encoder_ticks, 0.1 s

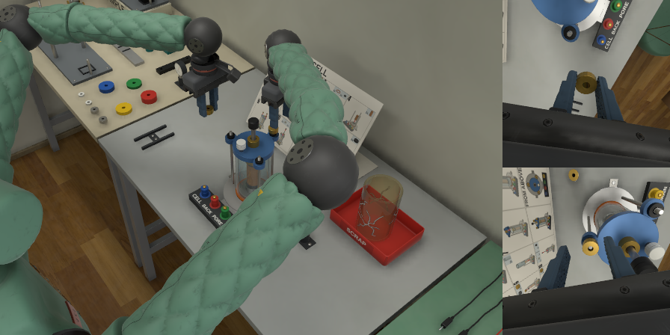R joints 124 10 -119 79 -52 78 134, 833 96 269, 0 -1 -100, -98 -22 0, 48. L joints 120 49 -101 110 112 -95 155, 692 219 299, -1 0 -100, -100 -8 1, 27. Torso joints 529. Base. Camera 82 -666 1151, 46 54 -71, 76 -65 -1
3462,2159,694,2952,1451,2933,3573,48,3410,2607,900,3302,3321,972,3808,27,529,0,0,2048

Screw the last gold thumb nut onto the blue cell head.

3433,2183,690,2972,1416,2913,3491,48,3388,2565,900,3263,3308,987,3808,17,529,0,0,2048
